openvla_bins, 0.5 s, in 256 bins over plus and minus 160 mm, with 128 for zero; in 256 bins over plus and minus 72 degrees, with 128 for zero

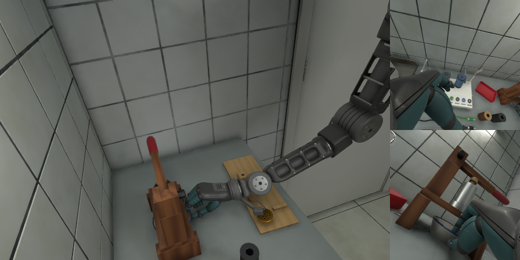R -14 251 740, -65 70 30, -75 -51 -43, 6, tips 15 32 124, 15 62 125, 6 44 74, -10 41 66. L 218 197 146, -2 25 97, 71 -68 19, 96, tips 15 12 123, 21 -106 124, 4 -106 125, -13 -107 122. Base. Camera 648, -10 -83 -55

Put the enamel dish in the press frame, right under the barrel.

129 129 128 131 124 126 0 128 134 128 129 122 128 128 128 128 128 128 128 128 128 128 128 128 128 255 128 128 128 128 128 128 128 128 128 128 128 128 128 128 128
